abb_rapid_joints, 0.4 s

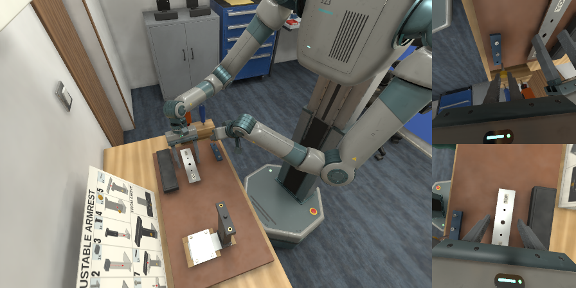R joints 20 25 -26 90 -133 88 -49, 565 -211 55, 5 31 -95, 96 -27 -4, 78. L joints 18 2 -57 99 34 -69 -42, 406 -230 111, 5 -66 -75, 97 -13 18, 20. Torso joints 907. Base. Camera 782 343 809, -37 -56 -74, -83 56 -1
T_ROB_R: MoveAbsJ [20.5,25.5,-26.3,90.1,-133.3,87.8,-49.3], vmax, fine, tool0;
T_ROB_R: g_MoveTo 78.3;
T_ROB_L: MoveAbsJ [17.7,1.9,-57.0,99.0,33.8,-68.6,-41.7], vmax, fine, tool0;
T_ROB_L: g_MoveTo 20.3;
Set_torso [907.0];
Set_base [0.0,0.0,0.0];

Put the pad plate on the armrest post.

T_ROB_R: MoveAbsJ [20.2,24.9,-26.7,88.5,-133.9,86.3,-49.5], vmax, fine, tool0;
T_ROB_R: g_MoveTo 38.3;
T_ROB_L: MoveAbsJ [20.4,11.5,-60.7,108.9,29.9,-69.2,-51.2], vmax, fine, tool0;
T_ROB_L: g_MoveTo 10.5;
